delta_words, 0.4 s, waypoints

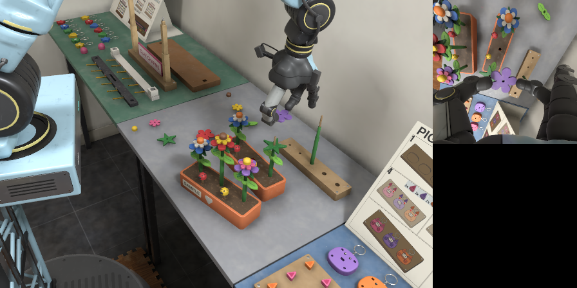R 170 580 843, -8 99 7, 65 -1 76, 44, tips 0 -36 158, 30 110 169, 0 31 160, -30 100 173. Camera 794, 1 63 78, 100 -2 0

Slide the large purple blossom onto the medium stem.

R right 6 up 5 near 49 cw 15 close 15t500503499i500502498m500496498r500500500
